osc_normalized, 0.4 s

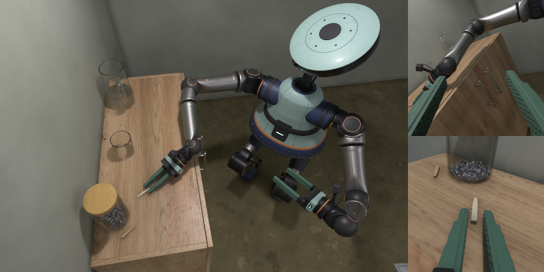R 713 -281 12, 92 -23 -31, -24 -97 0, 19. L 439 113 130, -23 -97 -7, -88 24 -40, 80. Camera 938 129 917, -49 -34 -80, -59 81 1

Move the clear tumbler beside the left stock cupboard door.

[0.008, 0.007, 0.037, -0.002, -0.006, -0.007, 0.50, 0.000, 0.000, 0.000, 0.000, 0.000, 0.000, -1.00]
